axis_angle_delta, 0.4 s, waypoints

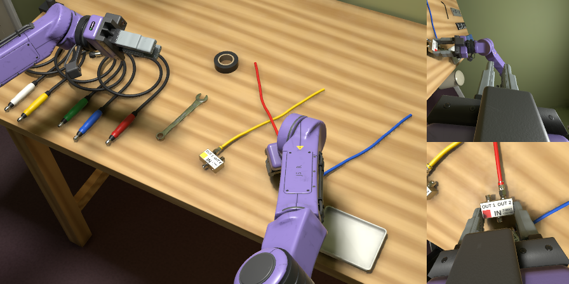R 696 -33 840, 22 32 -92, 79 -61 -1, 54. L 615 226 1101, 25 -97 4, -40 -7 91, 17. Camera 92 -438 1865, 43 44 -79, 63 -77 -8

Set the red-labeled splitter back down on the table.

right position: 0.0 0.0 -1.9; rotation: 0.34 -0.93 -0.15 0.1; gripper: 4.4
left position: 0.0 0.0 0.0
